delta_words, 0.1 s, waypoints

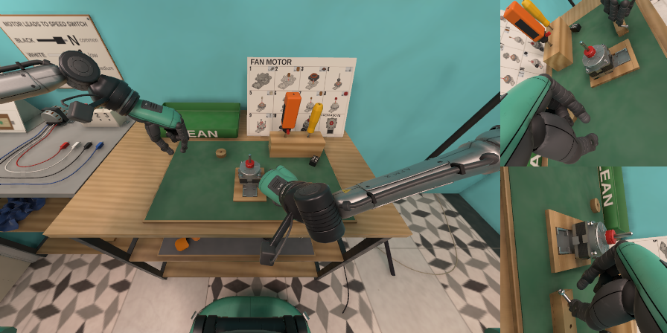R 76 386 250, 32 87 37, -70 -5 72, 6, tips 15 32 124, 16 62 126, 6 43 75, -10 40 66, -21 39 60. L -199 301 338, 0 100 0, -97 0 -26, 7, tips 15 -31 125, 16 -62 126, 7 -44 74, -10 -40 66, -22 -39 60. Base. Head 0 39. Camera 454, 0 74 68, 100 0 0

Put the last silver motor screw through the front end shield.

R left 1 down 3 near 1 tipaway 4 tipright 3 open 1t500500500i500500500m500500500r500500500l500500499 L up 1 open 1t500501500i500500500m500500499r500500500l500500500 B500500500 E499500
